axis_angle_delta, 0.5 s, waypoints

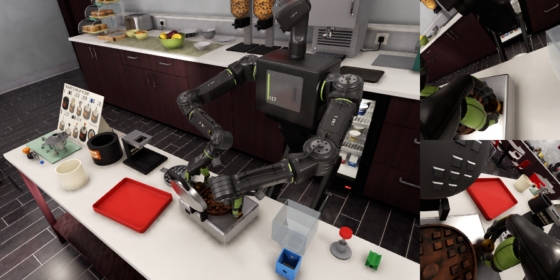R 500 -101 884, 0 1 -100, 69 -72 -1, 25, tips 15 27 124, 24 67 125, 7 66 125, -10 41 66, -21 39 60. L 500 102 890, 0 1 -100, 85 52 0, 23, tips 15 -28 124, 24 -67 126, 7 -65 126, -10 -40 66, -21 -39 59. Base. Camera 991 569 1626, -54 -64 -54, -72 69 -8

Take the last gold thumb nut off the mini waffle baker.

right position: -0.1 0.0 0.2; rotation: -0.01 -0.01 1.00 50.3; gripper: 0.6; thumb: 0.0 1.5 -0.4; index: -0.1 -0.6 -0.2; middle: -0.1 -0.7 -0.3; ring: 0.0 0.0 -0.3; little: 0.0 0.0 -0.2
left position: -0.1 0.2 -0.2; rotation: 0.01 -0.02 1.00 50.1; gripper: 0.5; thumb: 0.2 -1.5 -0.5; index: -0.1 1.0 -0.3; middle: -0.1 0.8 -0.4; ring: 0.0 0.0 -0.4; little: 0.1 0.0 -0.3
base: 0.0 0.0 0.0
